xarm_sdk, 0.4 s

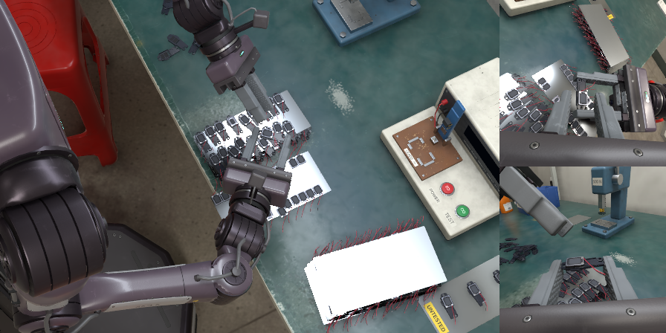R 462 -37 124, 67 72 -17, 73 -68 0, 46. L 464 1 171, 20 -75 -64, -65 -58 48, 26. Camera 124 -583 1437, 20 36 -91, 89 -46 1
right.set_servo_cartesian([462.5, -36.8, 124.0, -179.8, -80.1, 46.9])
right.set_gripper_position(359)
left.set_servo_cartesian([464.2, 0.5, 170.9, 142.9, -37.1, -23.7])
left.set_gripper_position(204)

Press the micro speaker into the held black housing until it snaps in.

right.set_servo_cartesian([462.7, -36.9, 123.9, -179.7, -80.1, 46.7])
right.set_gripper_position(284)
left.set_servo_cartesian([468.0, 7.0, 165.4, 126.9, -27.9, -18.7])
